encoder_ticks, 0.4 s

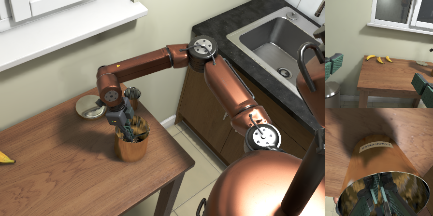R joints 85 75 -84 87 -73 92 32, 523 -346 836, -32 -1 -95, -6 -100 3, 5. L joints 4 52 38 94 -57 70 -66, 539 475 1065, 71 -70 -7, -71 -70 -12, 138. Torso joints 282. Camera 392 465 2034, 2 -64 -77, -97 -19 13
3012,2905,1088,3039,1215,3098,2407,5,2090,2639,2482,3117,1400,2850,1298,138,282

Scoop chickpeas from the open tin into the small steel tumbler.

3034,2941,1084,3095,1200,3059,2431,0,2089,2641,2484,3118,1401,2849,1300,138,281
